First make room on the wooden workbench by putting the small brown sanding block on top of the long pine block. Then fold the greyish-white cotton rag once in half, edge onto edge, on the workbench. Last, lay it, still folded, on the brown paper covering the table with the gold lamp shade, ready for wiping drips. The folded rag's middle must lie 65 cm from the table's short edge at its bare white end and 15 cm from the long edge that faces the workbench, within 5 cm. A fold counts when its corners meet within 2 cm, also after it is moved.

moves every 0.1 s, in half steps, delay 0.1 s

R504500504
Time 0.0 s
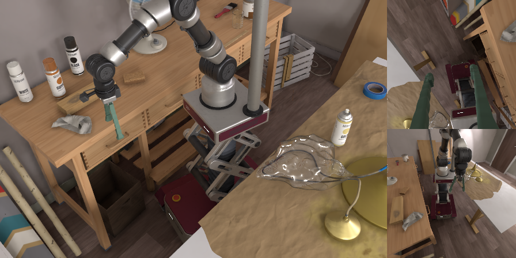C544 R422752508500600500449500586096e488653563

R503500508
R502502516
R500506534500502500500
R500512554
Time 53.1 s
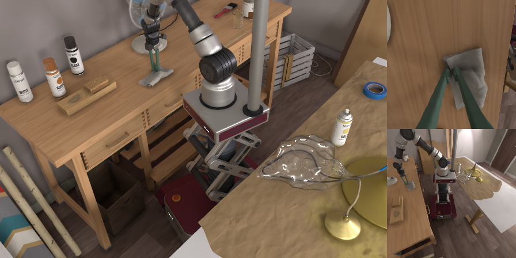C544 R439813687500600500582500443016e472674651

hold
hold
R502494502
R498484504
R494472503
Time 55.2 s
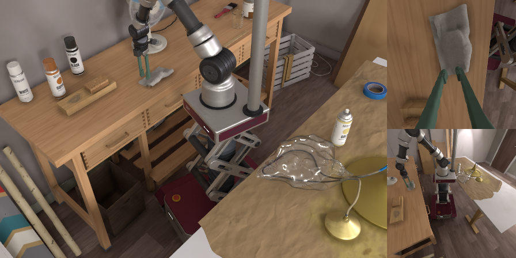C544 R428805662500600500586500448022e468665633

R511508505498478500500
R511508505498478500500
R508508503500484500500
R504508502
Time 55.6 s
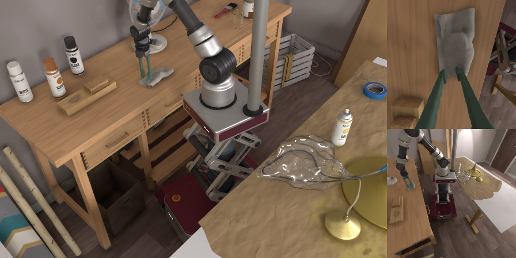C544 R430807662500600500592500461022e469666636

R500510502
R502512502
R502512502
R502510502
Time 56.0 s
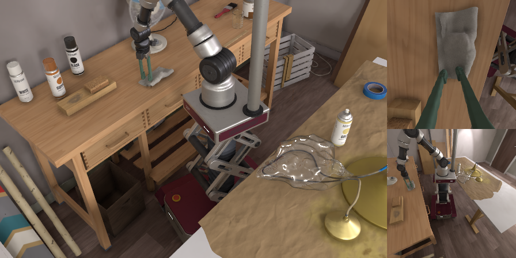C544 R430810662500600500592500462022e468668637

R502510502
R502510502
R502510502
R502510502
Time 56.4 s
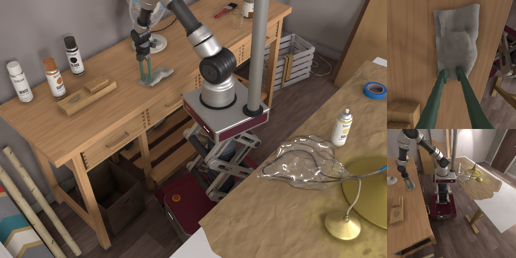C544 R430812662500600500592500462022e466669638

R502512502
R502512502
R502510502
R502498500
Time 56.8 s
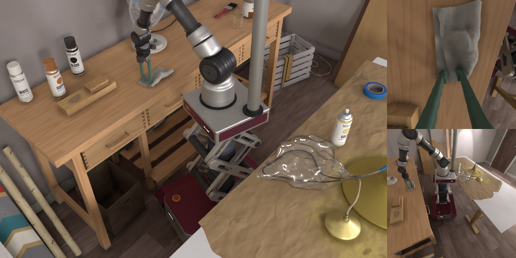C544 R430814662500600500592500462022e465670639

R502498502
R502500502500500500503
R502500502
hold
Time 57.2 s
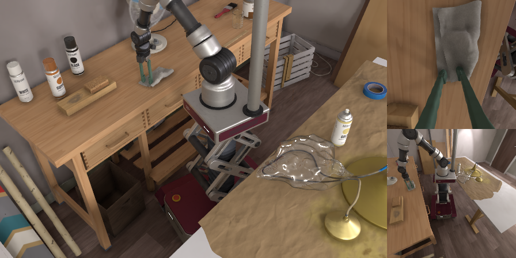C544 R430814662501600500592499462025e465670638

hold
R502502502498500502497
R502506502498500502490
R502504504500500500490
R500504504500500500492
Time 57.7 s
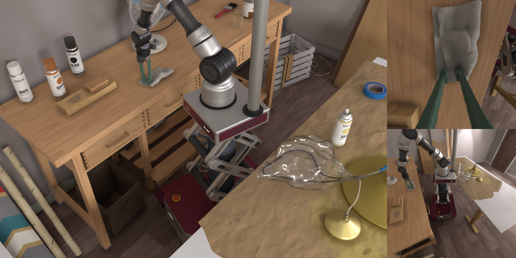C544 R430814662500600499592500462014e465670639

R500504502500500500493
R502504502
hold
hold
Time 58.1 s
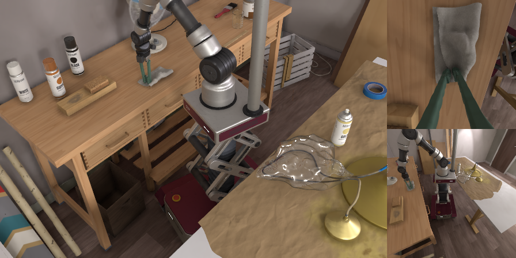C544 R430814662500600500592499462004e465670639

hold
hold
hold
hold
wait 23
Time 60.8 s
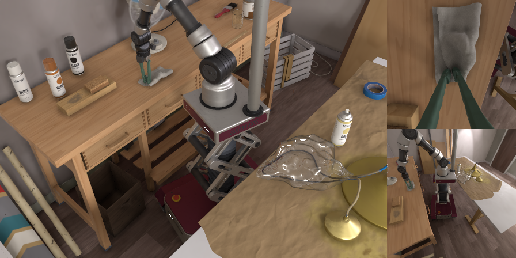C544 R430814662500600500592499462004e465670639

hold
hold
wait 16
R504496500
R506488499500500502500
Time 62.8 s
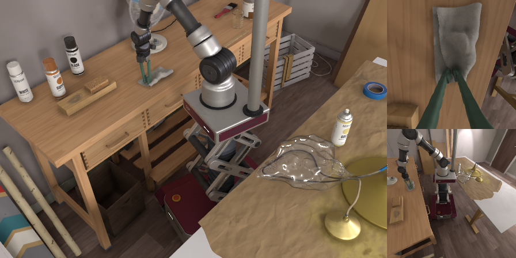C544 R430814662500600500592499462004e466670639

R510474499500500502495
R514462498
R520456498500496500500
R524456501500492500500
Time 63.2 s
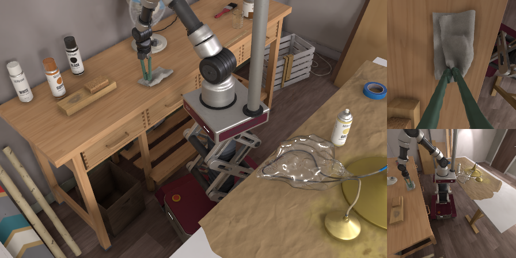C544 R433805661499600500593501464001e471665635

R529454507500488500500
R535454508500482500500
R535454510500480500500
R533458510498482498500
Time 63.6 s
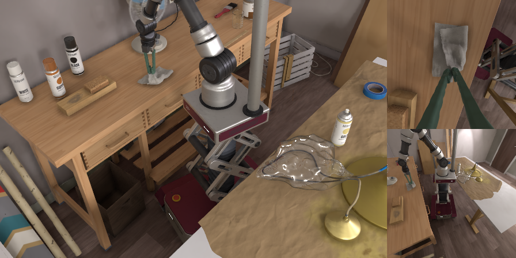C544 R439795662499600500597501476001e480658632

R525470509498488498500
R517482506500492500500
R508492503500496500500
hold
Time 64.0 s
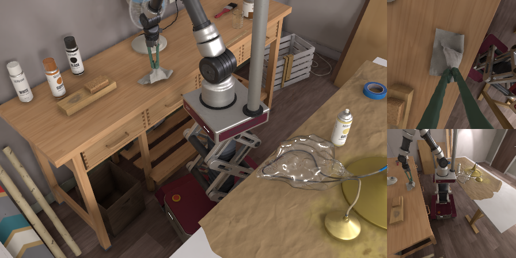C544 R442792663499600500598501481001e485655631

hold
hold
hold
hold
hold
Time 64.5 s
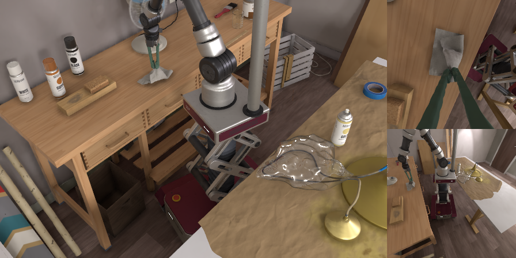C544 R442792663500600500598500481001e485655631

hold
hold
hold
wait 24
R506500497
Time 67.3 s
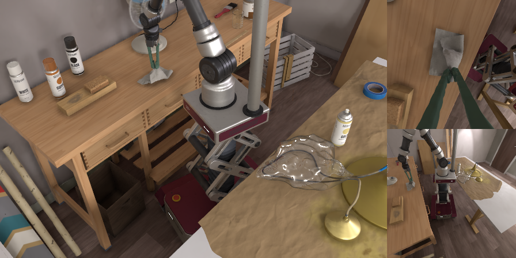C544 R442792663500600500598500481001e484655631

R511504491
R516508482500502500500
R521510473500506500500
R525512471
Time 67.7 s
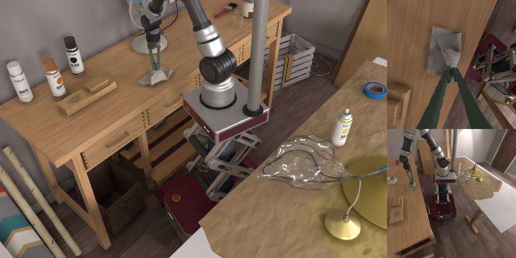C544 R445794659500600500598500479001e485654630

R525512473500504500500
R520508480498504498500
R513504487
R508502495
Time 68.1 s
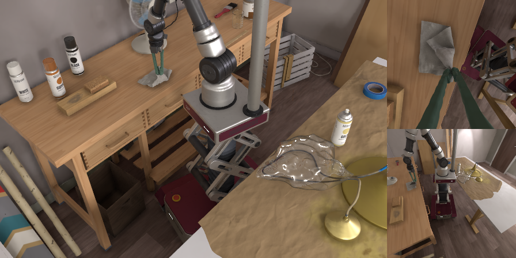C544 R448795654500600500597500476001e485654628

hold
hold
hold
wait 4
R497504508500504502500
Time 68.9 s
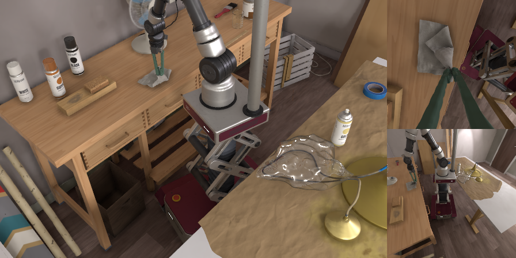C544 R449796654500600500597499476001e485654628

R488510515500508502500
R478518523500510500500
R469524528500514500500
R463526530500516500500e443534512
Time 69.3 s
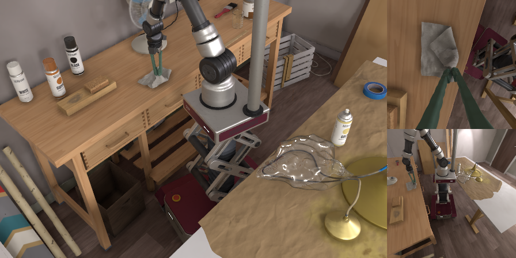C544 R444799658500600500595500468001e480657631

R459524529500518502500
R457520525500518502500
R454520519500518500500
R453522515500520500500
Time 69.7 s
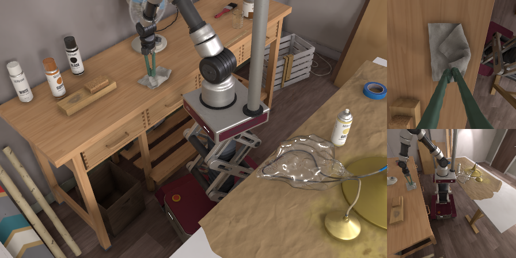C544 R433805663500600500589499454001e472664635

R457524515500520502500
R461524510502516502500
R467526508502514502500
R476522505500512500500
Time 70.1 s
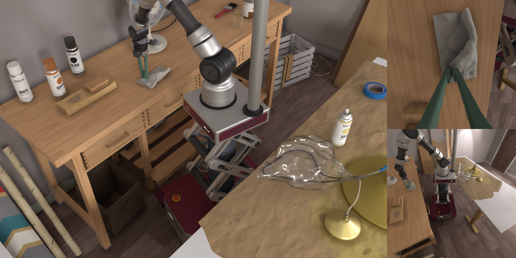C544 R424811665500600500583500444001e464670636

R484516504500508500500
R492508503500504502500
hold
hold
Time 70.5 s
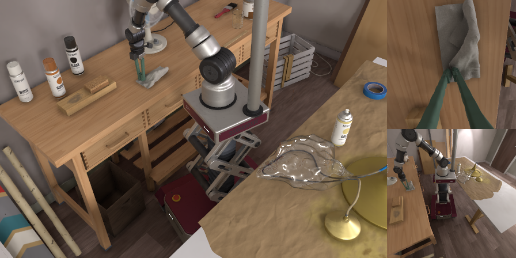C544 R422812666500600500581500442001e461672636

hold
hold
hold
R504500502500500500515
hold
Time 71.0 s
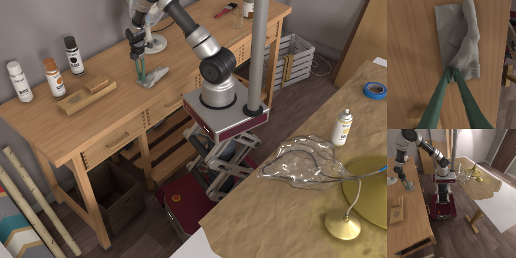C544 R422812666500600500581500442002e462672636

hold
hold
R500496502
R498486504
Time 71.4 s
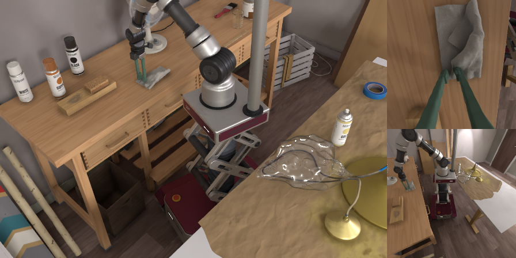C544 R422812666500600500581501442016e462672636

R498472504
R499458506498496500500
R499456510498484500500
R508472513500462500500
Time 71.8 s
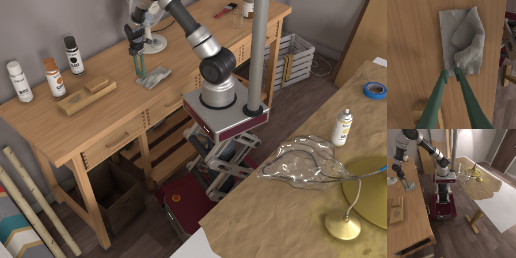C544 R421804667500600500584500446016e465668635

R516488514500444500503
R522496514500432500500
R524498515500428500500e508506521
R522498514500428500500e509506523
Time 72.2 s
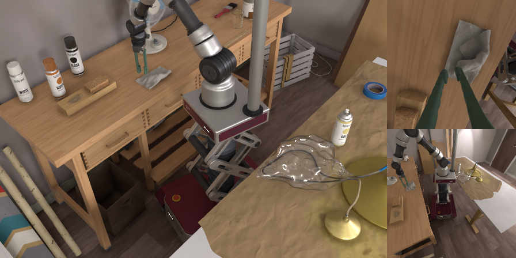C544 R425803669500600500600500491019e471667640

R522498514500428500500e508506519
R524498513500428500500
R524498513500426498500
R522498514500426500500
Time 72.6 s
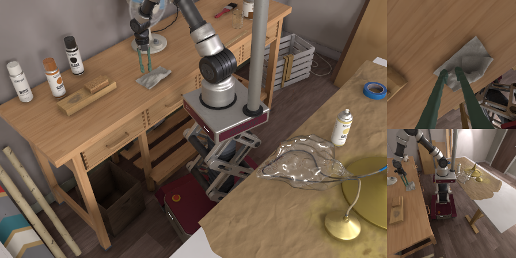C544 R430803672500600500590500544019e477666646

R522498514500428500503
R524498513500430500500
R524498513500428500500
R522498514500426500500e510510521
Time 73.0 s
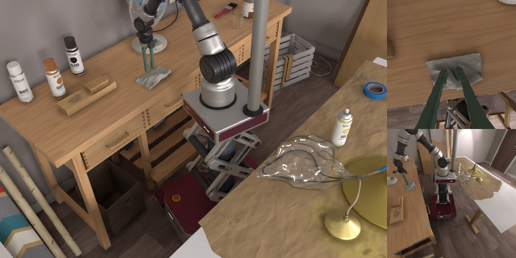C544 R435802675500600500547500588022e484666651

R522498516500426498500e511512523
R524498515500428498500
R522500514500434500503
R517506510500446500500
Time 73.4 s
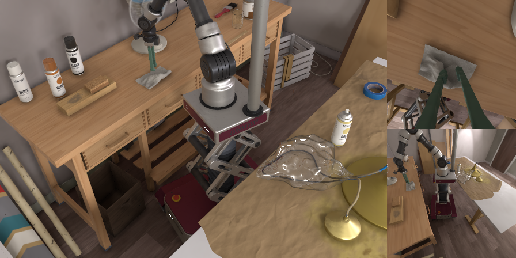C544 R438802677500600500503500600025e491668657

R513512507500462500500
R507516505498480500500
R502514502
R502508502500500500500
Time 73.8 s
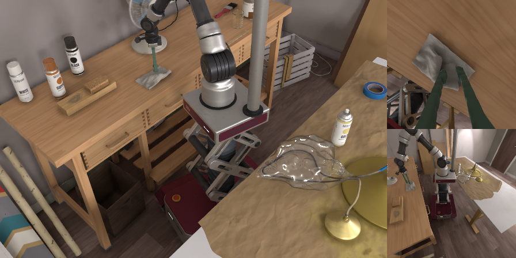C544 R440805678500600500484500599025e492670660

hold
hold
hold
R504500502
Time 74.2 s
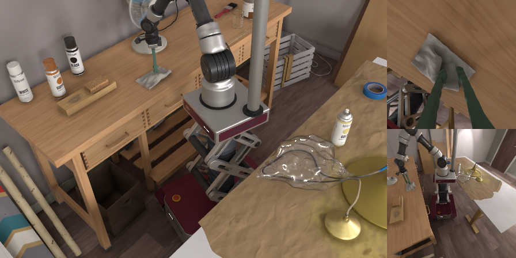C544 R440806678500600500485500599025e492670660

R507502505500502500500
R509502509500506500500
R509504509500506500500
R509506507500506502500
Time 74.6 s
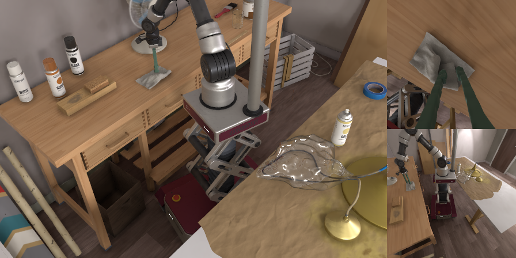C544 R441807679500600500488500599025e492670660

R505508506
R502508504
R502510502
R502510500
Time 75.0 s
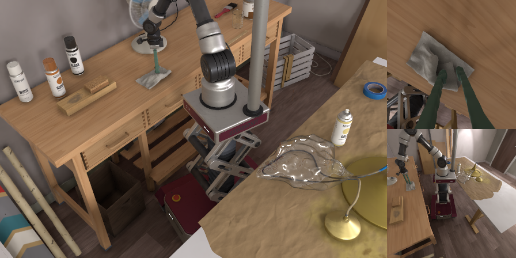C544 R442809680500600500489500599025e492671661

R502510500
R502510502
R502510504
R502510504
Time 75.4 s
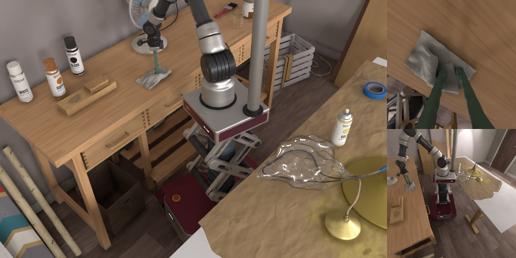C544 R441811680500600500489500599025e490673662

R502510502
R502512500
R502512500
R502510502
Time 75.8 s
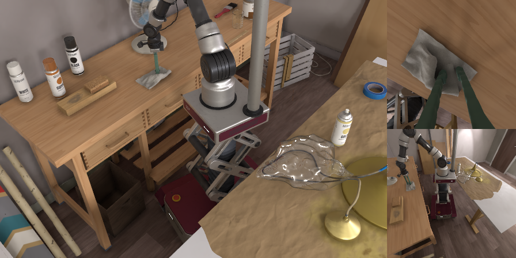C544 R442814679500600500489500599025e489674663

R502510502
R502498502500500500497
hold
R500500502500500500490
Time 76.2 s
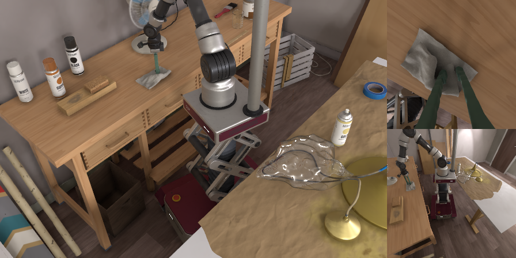C544 R442814680500600500489500599022e489674663

R502500502500500500505
R502500502500500500510
hold
hold
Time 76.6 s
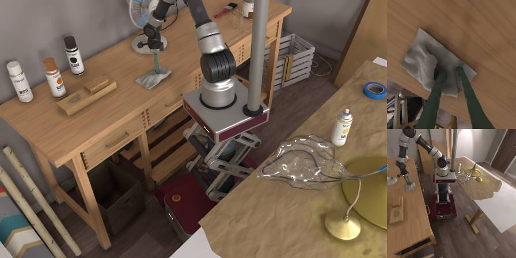C544 R442814679500600500489500599024e489674663

R500502504
R500504504500500500490
R502504502500500500490
R502504502500500500493
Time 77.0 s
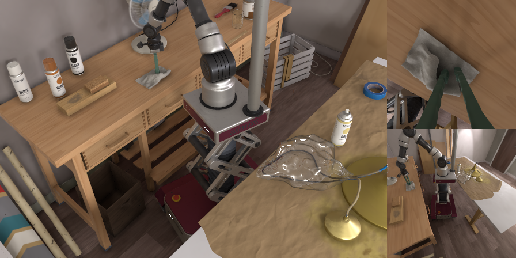C544 R441814679500600500489500599014e489674663

R502504504500500500493
R502504504500500500493
R502504502
hold
hold
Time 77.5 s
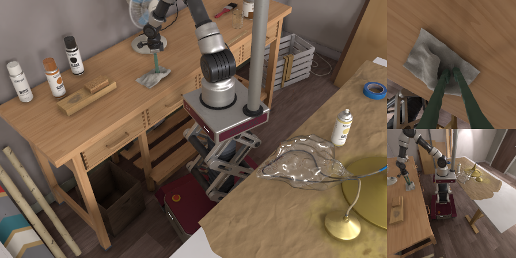C544 R441814679500600500489500599005e489674663

R502504504500500500495
hold
hold
hold
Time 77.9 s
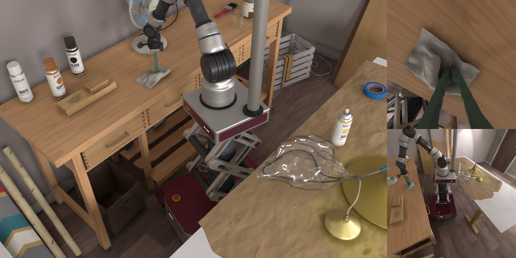C544 R441814679500600500489500599002e489675663

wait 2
R503496510500508500500
R504486516500518500500
R503476524500530500500
R505470530500540500500
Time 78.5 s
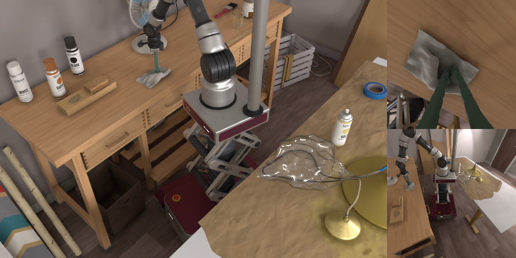C544 R442812681500600500498500600002e490673662

R508478531500544500500
R510488533500546500500
R510496533500550500500
R510502533500550502500
